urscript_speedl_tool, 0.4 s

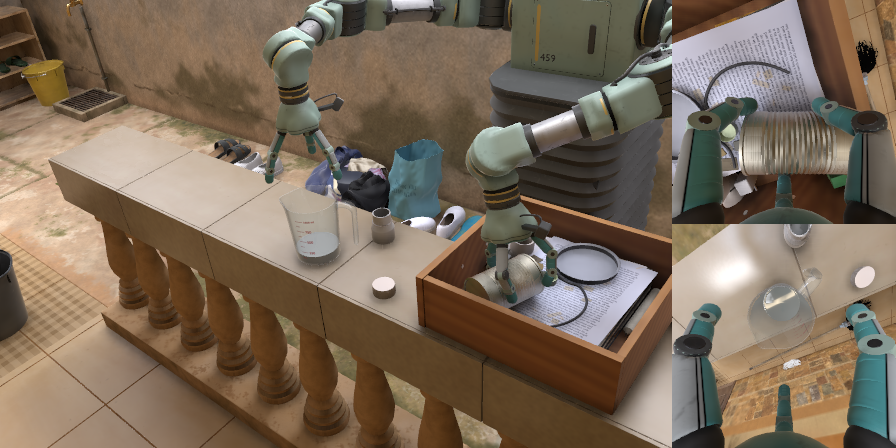R -137 614 1174, 0 100 -1, -11 -1 -99, 142, tips 0 -82 147, 71 41 147, -71 41 147. L 240 732 869, 16 94 -31, -55 -17 -82, 92, tips 0 44 147, 37 -21 147, -65 -37 148. Camera 842, -7 55 84, 99 12 0

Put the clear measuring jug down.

speedl(in_tool([0.000, 0.000, 0.000, 0.00, 0.00, 0.00]), a=5) # right
rq_move(0) # right
set_thumb([0.000, 0.000, 0.000]) # right
set_index([0.000, 0.000, 0.000]) # right
set_middle([0.000, 0.000, 0.000]) # right
speedl(in_tool([0.007, 0.003, -0.108, 0.00, 0.00, 0.00]), a=5) # left
rq_move(0) # left
set_thumb([0.000, 0.055, 0.000]) # left
set_index([0.052, -0.030, 0.000]) # left
set_middle([-0.051, -0.030, -0.001]) # left
